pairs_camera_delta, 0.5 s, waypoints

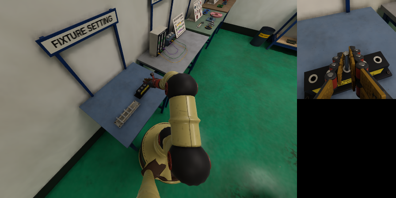R -33 -178 990, -53 -24 81, 77 -54 35, 11. Camera 889, 0 -53 -85

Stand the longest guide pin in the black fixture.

position x=+0 y=+7 z=+12 grip=-11
